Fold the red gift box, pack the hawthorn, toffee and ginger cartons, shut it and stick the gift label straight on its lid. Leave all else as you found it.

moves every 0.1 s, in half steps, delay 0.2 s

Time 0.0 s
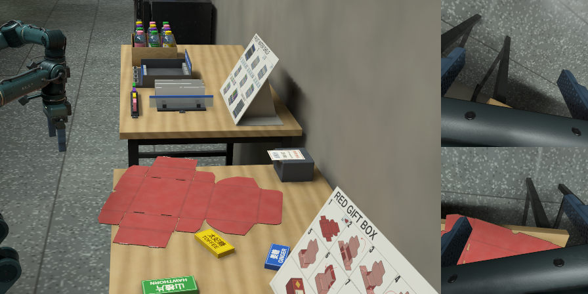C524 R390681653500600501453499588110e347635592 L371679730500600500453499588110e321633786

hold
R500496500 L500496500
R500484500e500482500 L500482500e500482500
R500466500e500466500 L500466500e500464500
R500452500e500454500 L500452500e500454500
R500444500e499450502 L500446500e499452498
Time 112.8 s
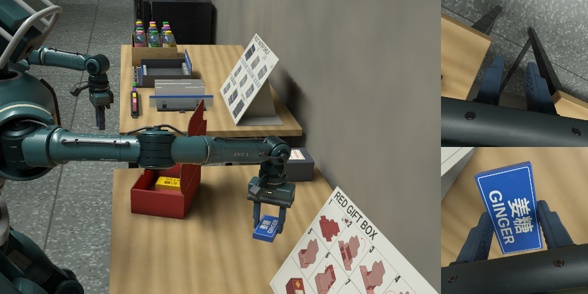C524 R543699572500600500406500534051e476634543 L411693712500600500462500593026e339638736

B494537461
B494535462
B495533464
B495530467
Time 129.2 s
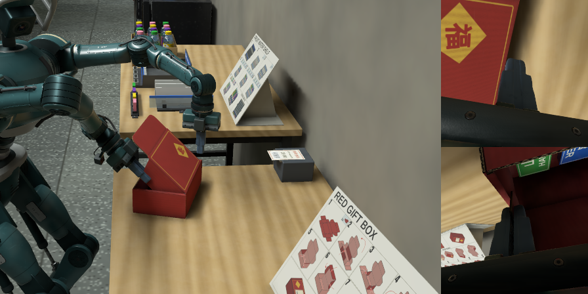C524 R461699633572568488518498598002e417617579 L497695665499600499599501483000e446629720

L496590501
L491556505e500518506
L491526505
hold
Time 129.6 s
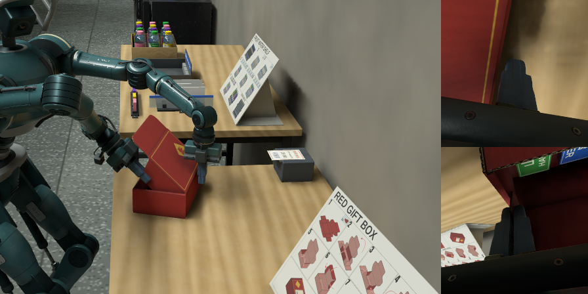C524 R461699633572568488518498598002e417617579 L498718661499600500599501483000e445644712

hold
hold
R502500499500502500514
hold
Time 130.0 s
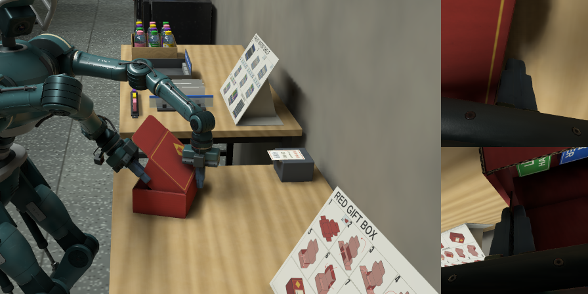C524 R461699633572568488518498598002e417618579 L497720661499600500599501484000e446644712

hold
hold
R494496502
R471478506
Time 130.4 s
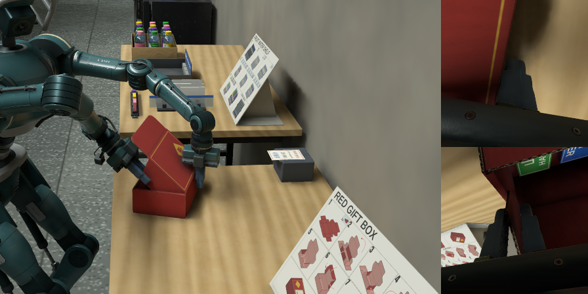C524 R461699633572568488519498598016e417618579 L497720661499600500599501483000e446644712

R445456513499500502500
R432428519501498510500e473440499
R434410522500498516500e462422496
R441400533499498519500e459420501
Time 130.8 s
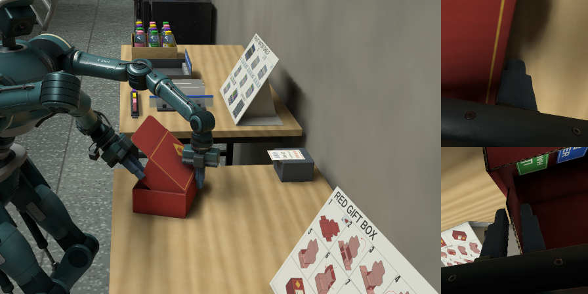C524 R456695634572568488519498598016e416615579 L497720661499600500599501483000e446644712

R454404546499498519484e465430518
R484418571499498513500
R510434590500498508500
R523454591
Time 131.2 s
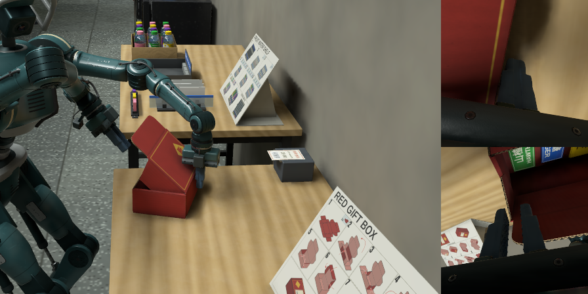C524 R443675641564576489517500598016e408600580 L497720661499600500599501483000e446644712

R522468573
R513484540
hold
R501500502
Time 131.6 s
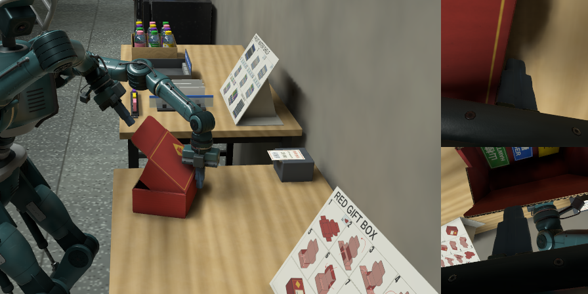C524 R446665658561579489517501599000e411595594 L497720661499600500599501484000e446644712

hold
R502500501
R514506498502500499500
R524512496e503506497
R524518496
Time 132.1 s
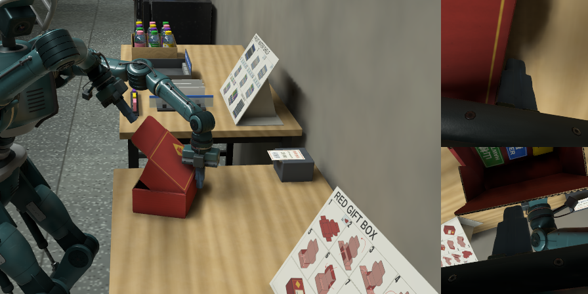C524 R447664660561579489516501599000e411595595 L497720661499600500599501483000e446644712

R518516497
R510516499
R506514498
hold
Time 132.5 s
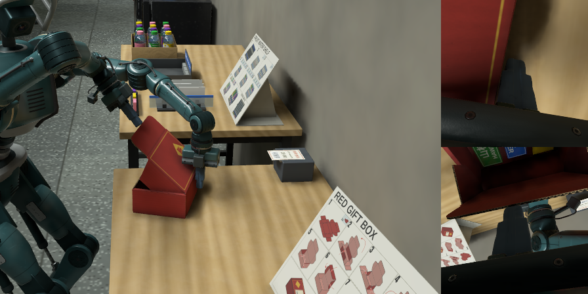C524 R451667659561579490516500599000e413597595 L497720661499600500599501483000e446644712

hold
hold
R498514501
R490522503
R488530503
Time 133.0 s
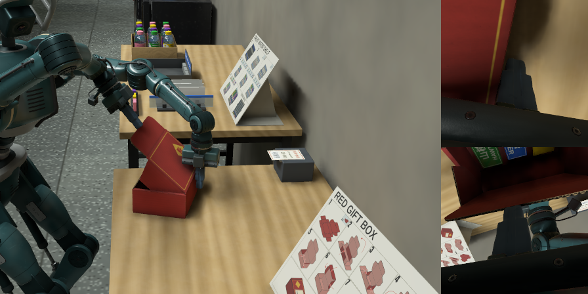C524 R451668659561579490516500599000e413597595 L497720661499600500599501483000e446644712

R488536503
R490542503
R494546502
R502548499e514518513
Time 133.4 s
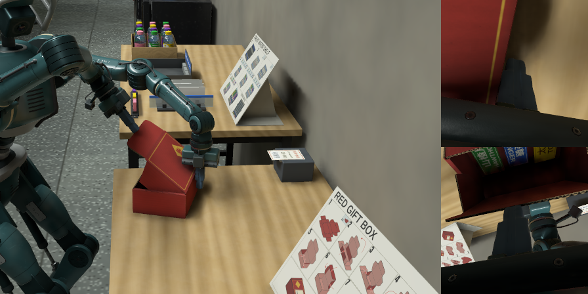C524 R448672659561579490517500599000e415599597 L497720661500600500599500483000e446644713

R508550498e514520515
R516550498e516524512
R520550499
R522546498
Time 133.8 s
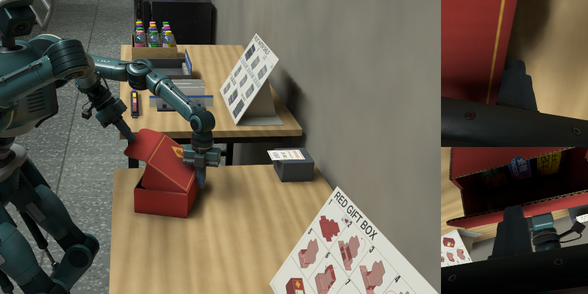C524 R446681660560579490516500599000e417602600 L498720662500600500599500484000e446644713

R520540497
R516524498
R508510498
hold
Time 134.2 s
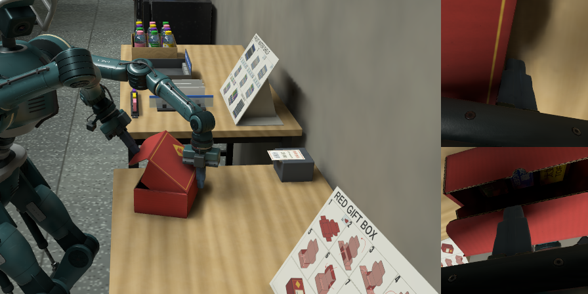C524 R449690659561579490516500599000e420608601 L497720662500600500599500484000e446644713

hold
R514508498501498504500 L498504499501500496500
R526516497503496510500 L499502498500500492500
R534524497 L501502498499500490500
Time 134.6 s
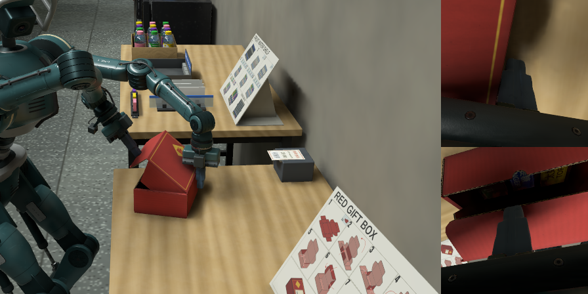C524 R450691659561579490517500599000e421609601 L497720662500600499599500484000e446644713

R534526495 L501504498499500488500
R530526496500500500500 L503504497498500486500
R526522497e505510505 L506504498498500484500
R516520498 L508502498499500480500
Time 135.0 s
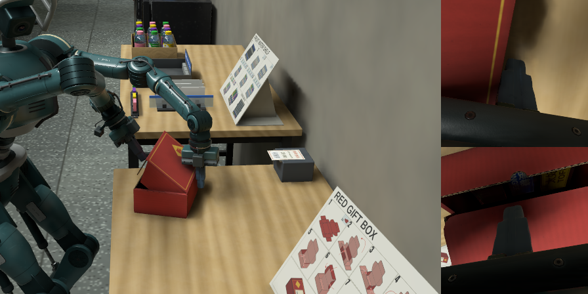C524 R455696659557582492515499599000e422612599 L498720662506600499598494483000e446642715

R504518499 L508502498498500476500
R496516499 L510502497496500472500
R492510500500500500500 L510502497496500470500
R490498501499500504500 L512500497495500468500
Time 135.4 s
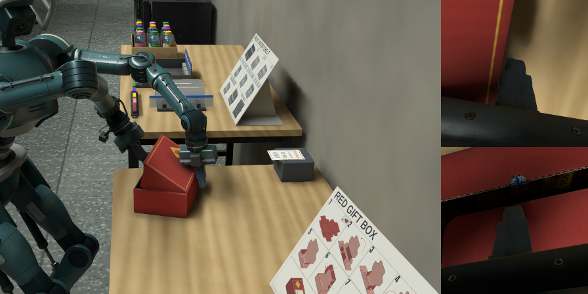C524 R458700659557582492515499599000e423614600 L499719661518598497597482483000e447639719

R490484501500500508500 L510500497495498468500
R485470504502500516500 L508502500496498472500
R477464506504500522500 L506504498498500478500
R485474506502500516500 L504504499498500484500
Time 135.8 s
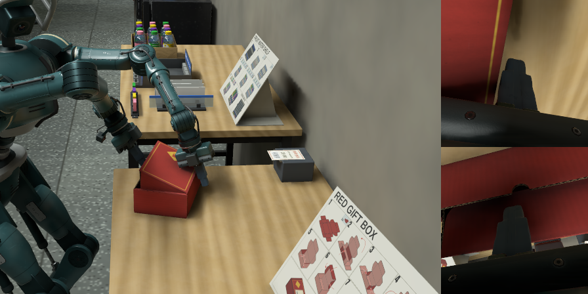C524 R455700659554584492514500599000e423614600 L502717661537593494591463485000e447634723

R492490502
R498498501
L500506500501500498500
hold
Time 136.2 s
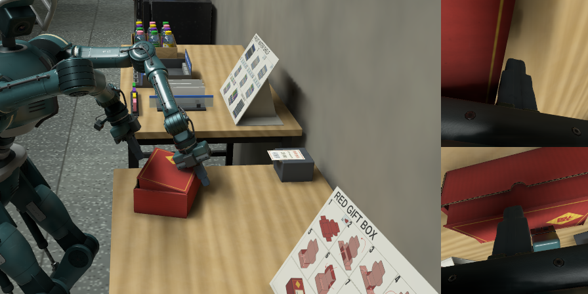C524 R452695660545589494514499599000e421612597 L503717661546589492587454485000e447633724

hold
R513484501501500512500 L507508502493500519500
R526470503502500524500 L512510505486502539500
R534476503504500524500 L519504507482504548500
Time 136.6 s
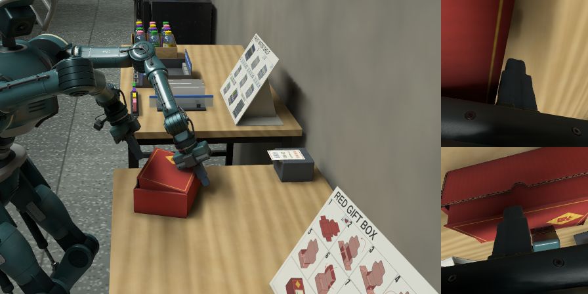C524 R451695660545589494514500599000e421612597 L502717661545589492588455485000e447633724

R534496501503500520500 L513502503482504548500
R531508498502500516500 L509492504486504545500
R523528500502500514500e510522508 L500460516503502532500
R513548501501500510500 L493422529520502519500
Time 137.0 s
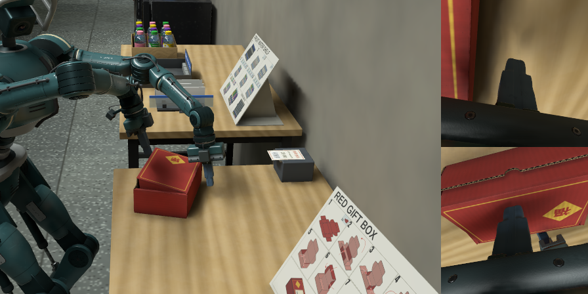C524 R457691661531595496514499599000e421613595 L505718662516597483598482487000e447642724

R501558502500500508500 L492406531529500507500
R496556501502500506500 L491420529527500499500
R498548501501500504500 L495454518518500497500
R500538500 L500484508
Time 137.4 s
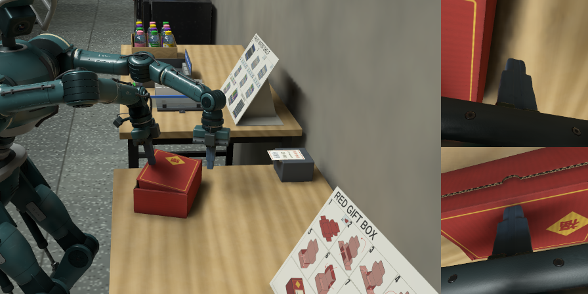C524 R460700661522597497514500599000e424619597 L504704667499600494599500486000e446639717

R500520500
hold
R500502500
hold
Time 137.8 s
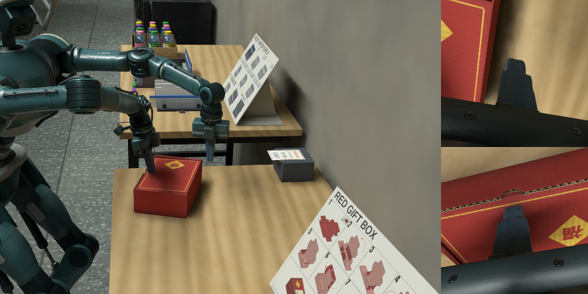C524 R460706661521598497514500599000e425624597 L504700668500600499599500486000e446635717

R499496498 L504500505501498498528
R499464488 L524494527500494485500e502482531
R493432473e480456466 L550488553500490471500e502470553
R477428440501500502500e466450435 L569482577502486460500
R458448408502500506500e454462407 L578482588500482454500
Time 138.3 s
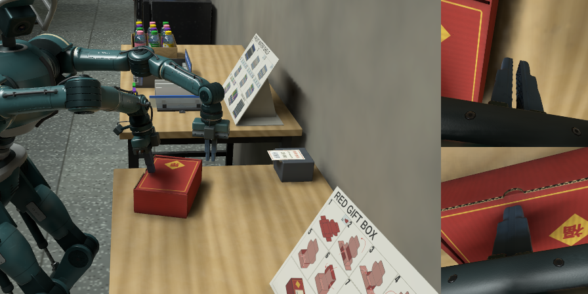C524 R460706660521598497514500599000e424623596 L505700669502600500599498486007e446634719

R446474388501502510500e443478389 L584480595501480450500
R441490383501500510500e437496391 L584478595501482450500
R438500380501500510500e427506393 L584478595501482450500
R439504378501502510500e416508397 L581478592501482452500e492502546
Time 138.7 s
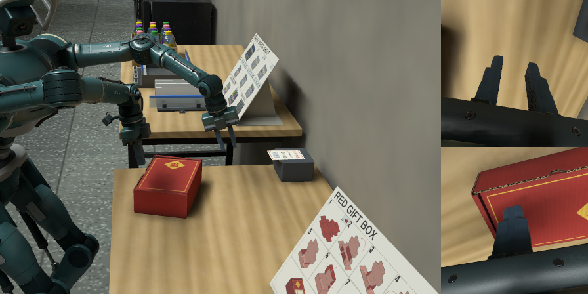C524 R452692643518598498515499599000e415614579 L522696688535594502594465499028e446627734

R438504380501502510500 L567480577501484458500e494514539
R438504380499500511500 L550484561500488469500
R438504380499500511500 L528490534499494482500
R438504378501502510500
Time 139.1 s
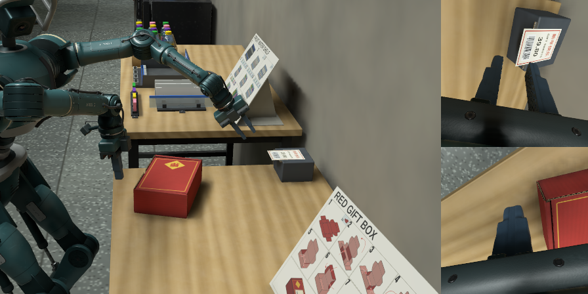C524 R441692622513599499515499599000e398616557 L537692704561579508579439508028e444627743

R438504378501502510500
R439504384499502511500 L500500500
R448502400499500511500
R457502420
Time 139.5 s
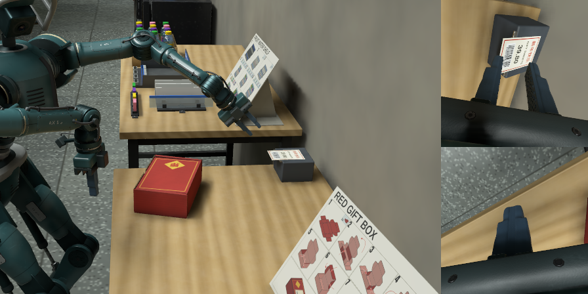C524 R427693594506600501516499599000e373624541 L542690710569572510571430511028e444628745

R477502453499500504500
R491502482
hold
hold
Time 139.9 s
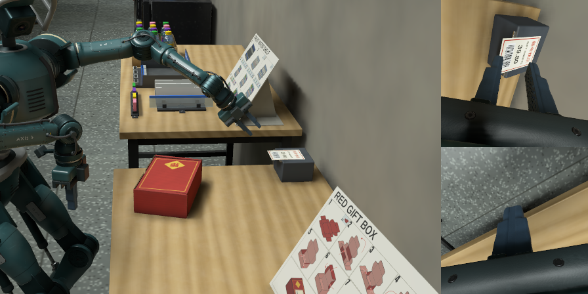C524 R418693578501600501516499599000e355633537 L542690710569572510571430511028e444628745

hold
hold
R501500498
hold
hold
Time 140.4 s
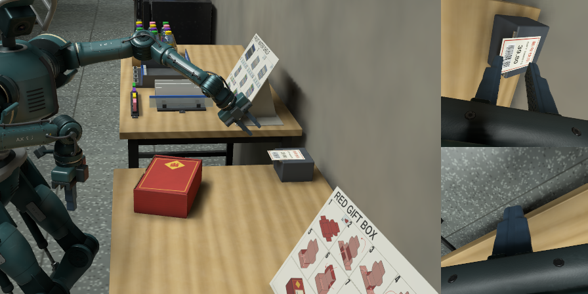C524 R418693578501600500516499599000e355633537 L542690710569572510571430511028e444628745

hold
L507532488506498478500
L515562473511498456500
L526582460512500445500
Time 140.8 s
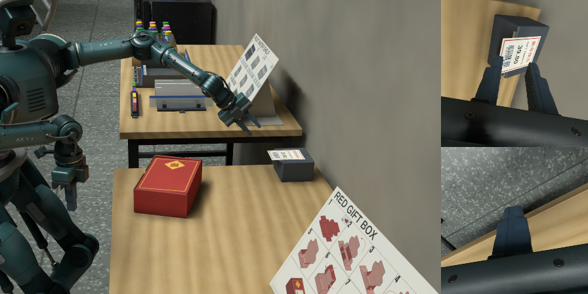C524 R418693578501600500516500599000e355633537 L542690710570571510570429511028e444628745

L539576460511500441500e508614440
L551558474507502457500e503622437
L563532495502502479500e493594438
L559506511e494558439
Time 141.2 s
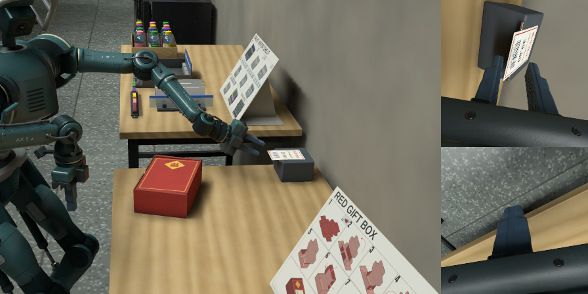C524 R418693578501600500516500599000e355633537 L548706702591539514539408505028e447643736

L539498508501500498472
L519494503
hold
hold
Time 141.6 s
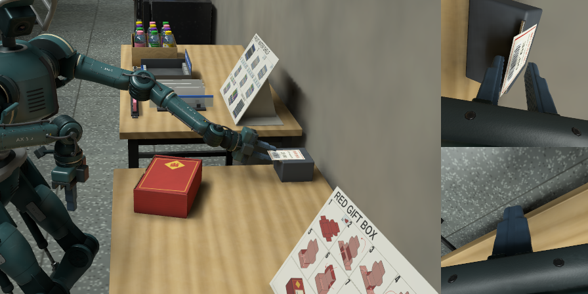C524 R418693578501600500516500599000e355633537 L558708703593534514534406505022e445657724

hold
hold
hold
hold
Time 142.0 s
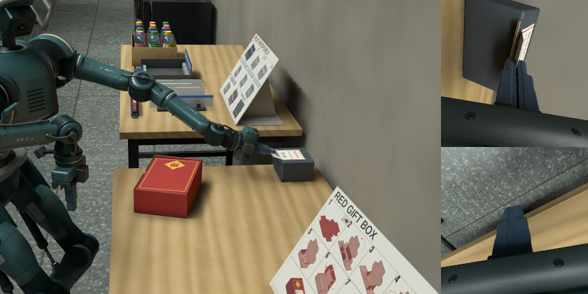C524 R418693578501600500516500599000e355633537 L559707703593534514533406505000e445658723

L502492501499500504500
L502482501
L504470501498500507500
L507466502498500509500
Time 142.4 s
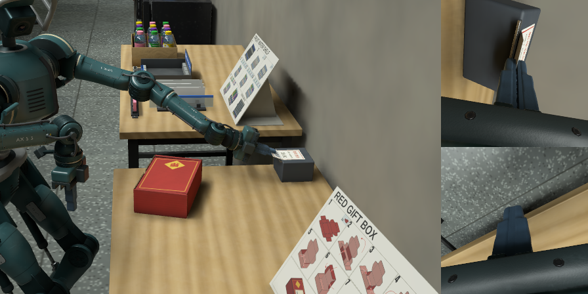C524 R418693578501600500516500599000e355633537 L559707703592535514535407505000e445657723

L511460501498500509500
L513454501498500509500
L515450500498500507500
L515446502500500506500
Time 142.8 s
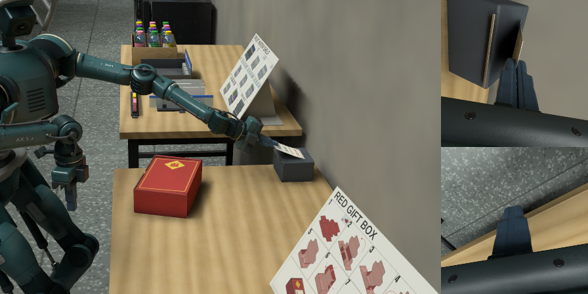C524 R418693578501600500516500599000e355633537 L561699703590541514540409506000e446652725

L506444500
L498444499
L494464500
hold
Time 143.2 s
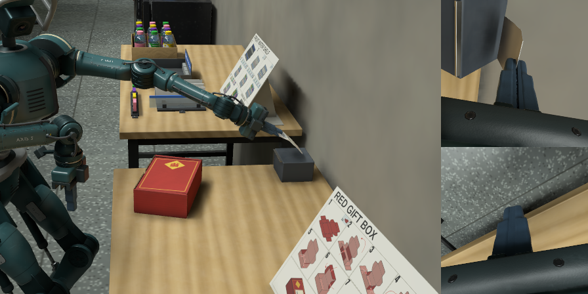C524 R418693578501600500516499599000e355633537 L563688703589544514543410506000e447647724

L500500500
hold
R503500503 L495500497
R524498520500490500500 L471502483500502500500
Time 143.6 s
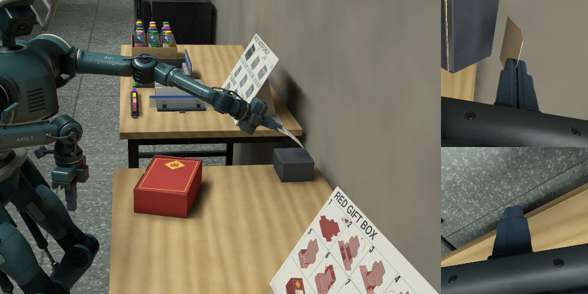C524 R418693578501600500516500599000e355633537 L562685703589544514543410506000e447643727

R548498541500480500500 L442502470500506500500
R571494561500470500500 L416502457500508500500e491454567
R589492575500464500500 L396504446500510500500
R597492583500460500500 L383504435500510500500
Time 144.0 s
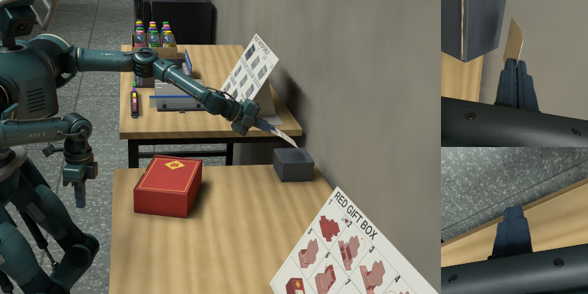C524 R425693583500600500507500600000e362629538 L554685699589544512543410505000e447640734

R600492586500460500500 L378504434500510500500
R601492588500458500500 L376504434500510500500e495482518
R602492586500458500500 L376502434500510500500e497482505
R602492586502458499500 L378504434501512502500e500488494
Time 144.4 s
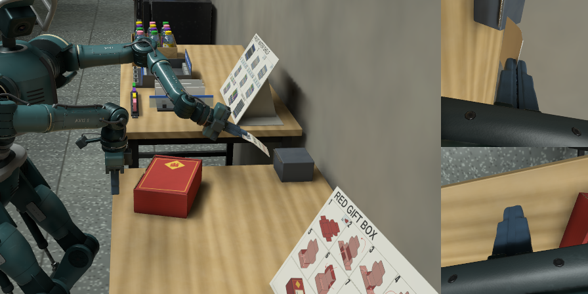C524 R445691600500600500479500598000e388622548 L529686687590543505543410502000e445634744

R600492586501458498500 L378506434501512502500e503496487
R590494577499462498500 L378504434500510500500e506500476
R575494562499470498500 L376504432500510500500e508498461
R550496540499480498500 L376504432500510500500e509502450
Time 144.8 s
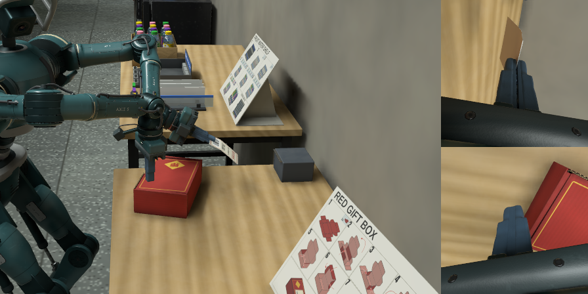C524 R466690618499600500450500587000e409621566 L504686674590544497544410498000e445631744

R523498516 L378504434500510500500e509506435
L390504439500510500500
L407504449502508499500
L439504467502506501500
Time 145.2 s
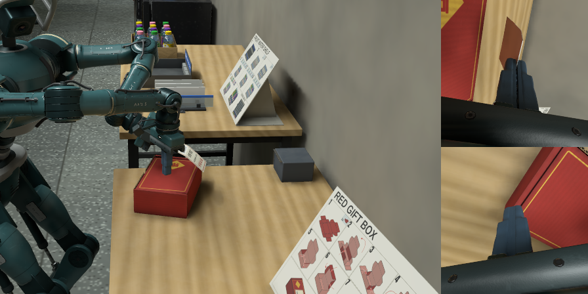C524 R474689625500600499440500580000e418623578 L478686661590544491543410495000e446632734

L473500485
R500498500
hold
hold
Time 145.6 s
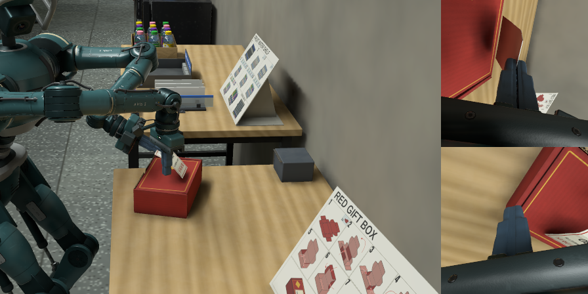C524 R474689625500600500441500580000e418622578 L467687655589544488543410493000e447634726

hold
L499516502498500499500
L497530505498502499500
L497534505
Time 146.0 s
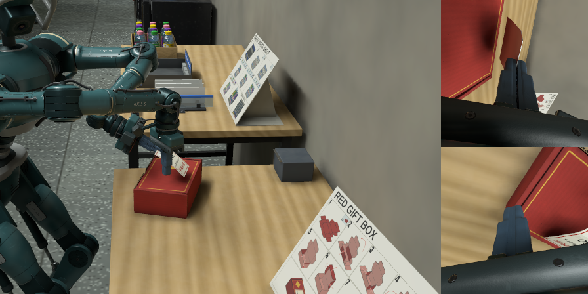C524 R474689625500600500441500580000e418622578 L468687655589544488543410493000e447634726

R501500504 L497528503
R501500525502500501500 L490528501
R500502552 L486530502e501516487
R499506581 L486532502
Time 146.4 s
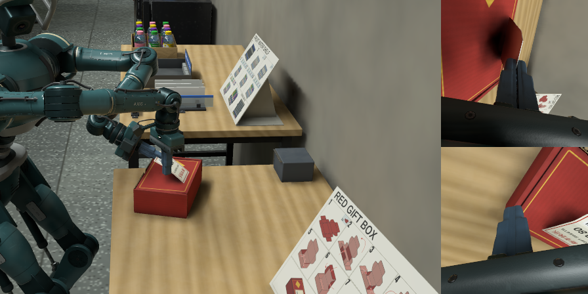C524 R475689626500600500441500580000e418622578 L467694656589543487543410494000e447638726

R500512598e527502569 L488530501
R498520600 L490528503
R498530592 L492526502
R498542569 L496524501
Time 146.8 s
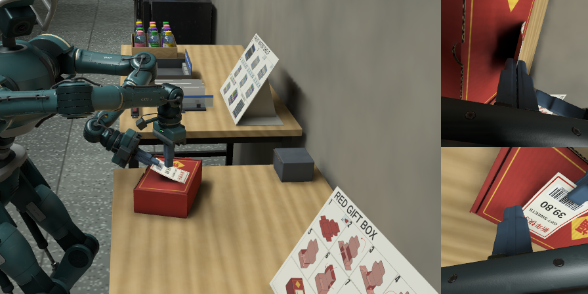C524 R474691643499600500441499580000e422623588 L464700656589543486543410494000e447642723

R498548544 L498520499
R498550521 L498514501
R498546509
R500538500
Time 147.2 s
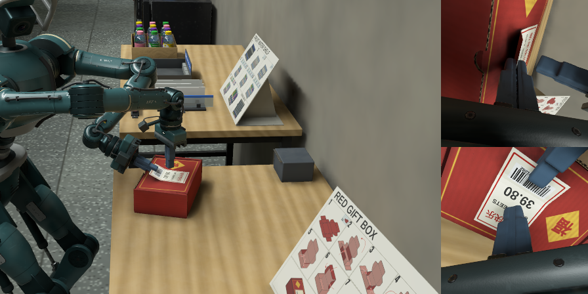C524 R474698655499600500441499581000e426628600 L463704656589543487543410494000e447645722

R500528500
R500516500
hold
hold
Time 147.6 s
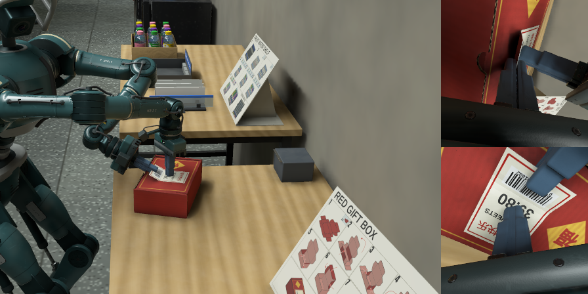C524 R474706656500600501441499581000e427633601 L463705656589543487543410494000e447646722

L500498500500500500512
hold
hold
hold
L485498504499500502500
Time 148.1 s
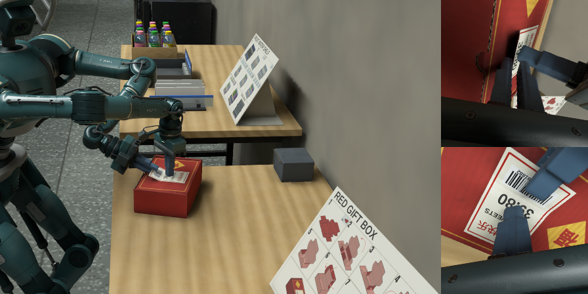C524 R474706656500600501441499581000e427633601 L463705656589543487543410494011e447645722

L464488512499500504500
L463480533494498516500e501484533
L488480563487494535500e497470596
R499500498498498501500 L512482590481490551500
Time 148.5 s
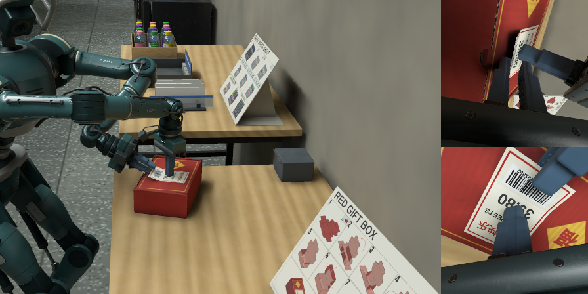C524 R474706656500600501441499581000e427633601 L460703657589544486544410494012e447646723

R498482499e502498499 L523482608475490561500e456452695
R486466502e494472493 L525478613472490566528e425450701
R468460505 L525474613472490566500e402460680
R454476506 L524472610472490566500
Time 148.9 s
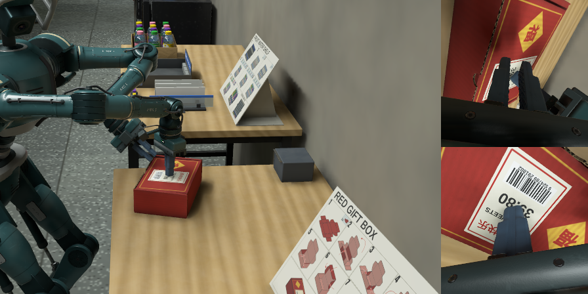C524 R474705656500600500440500580000e427632600 L460700674571569484570429507012e443638751

R452496505500500500500 L523472608472490564500
R462516504 L521474598473490559500
R478528502 L516476581478492550500
R490532501 L511484555485496537500
